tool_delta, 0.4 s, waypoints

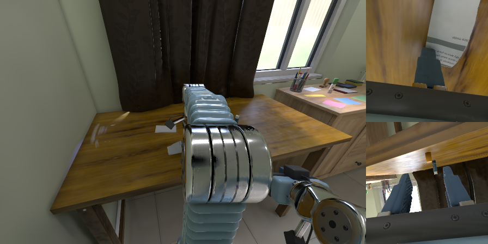R 247 331 276, 9 50 86, -99 0 11, 50. L 32 394 456, -1 100 0, -24 0 97, 0. Camera 1168, 0 52 86, 100 0 0

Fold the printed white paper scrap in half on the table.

R500500500500500500500 L497500506500499500500
